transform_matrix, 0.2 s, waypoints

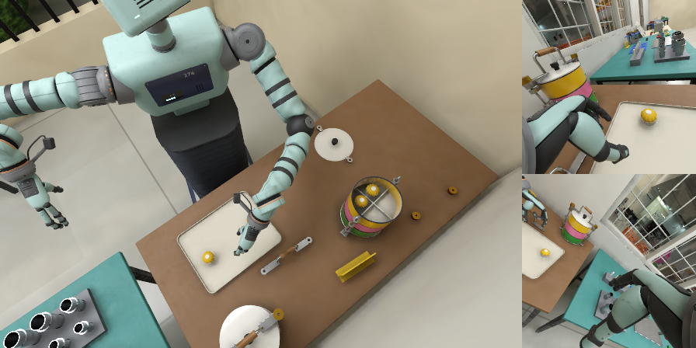R 367 -390 333, 0 0 -100, 100 0 0, 81, tips 13 -10 103, 18 89 104, 3 90 105. L 569 -11 111, -22 -39 -89, -88 48 0, 30, tips 12 -10 104, 13 -69 105, 5 -36 62. Base. Camera 794 34 1020, -41 11 -90, 36 93 -6
right matrix: -0.001 1.000 0.001 0.367 1.000 0.001 0.000 -0.390 0.000 0.001 -1.000 0.333; gripper: 0.081; thumb: 0.013 -0.010 0.103; index: 0.018 0.089 0.104; middle: 0.003 0.090 0.105
left matrix: -0.428 -0.876 -0.222 0.569 -0.782 0.482 -0.394 -0.011 0.452 0.004 -0.892 0.111; gripper: 0.030; thumb: 0.012 -0.010 0.104; index: 0.013 -0.069 0.105; middle: 0.005 -0.036 0.062
base: 0.000 0.000 0.000

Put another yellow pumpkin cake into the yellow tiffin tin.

right matrix: -0.001 1.000 0.001 0.367 1.000 0.001 0.001 -0.390 0.001 0.001 -1.000 0.333
left matrix: -0.430 -0.871 -0.236 0.564 -0.768 0.491 -0.412 -0.061 0.474 0.004 -0.880 0.094; gripper: 0.031; thumb: 0.012 -0.009 0.104
